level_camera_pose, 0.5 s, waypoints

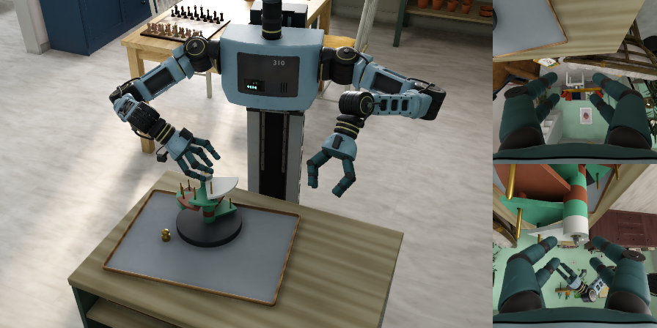R -111 860 1161, 77 62 -17, 23 -1 97, 48, tips 19 -32 131, 19 32 131, -19 31 131, -19 -32 131. L 189 813 1012, -37 71 -60, 85 -1 -52, 49, tips 18 32 131, 19 -32 131, -19 -32 131, -19 32 131. Base. Camera 1889, -1 59 81, 100 1 0
R472715540577562483523499597048t500500500i500500500m500500500r500500500 L547703503463571440585499448049t500500500i500500500m500500500r500500500 B500500500

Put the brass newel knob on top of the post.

R469708538565570471542499591048t500499500r500501500 L547703503463571440585500448048t501500500
